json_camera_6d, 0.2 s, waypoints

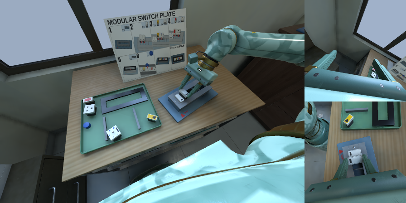R 148 -47 452, -39 70 60, -56 -70 45, 43. L -487 33 25, -48 -27 84, 78 -57 26, 110. Base. Head -23 57. Camera 1189, 0 -54 -84
{"right": {"position": [0.148, -0.047, 0.452], "rotation": [-0.731, 0.158, -0.664, -0.557, -0.701, 0.446], "gripper": 0.043}, "left": {"position": [-0.487, 0.033, 0.025], "rotation": [-0.411, -0.773, -0.484, 0.777, -0.574, 0.256], "gripper": 0.110}, "base": [0.000, 0.000, 0.000], "head": [-0.398, 1.001]}

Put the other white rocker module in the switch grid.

{"right": {"position": [0.148, -0.044, 0.457], "rotation": [-0.731, 0.158, -0.664, -0.557, -0.700, 0.446], "gripper": 0.033}, "left": {"position": [-0.487, 0.033, 0.025], "rotation": [-0.411, -0.772, -0.484, 0.777, -0.574, 0.256], "gripper": 0.110}, "base": [0.000, 0.000, 0.000], "head": [-0.396, 1.000]}
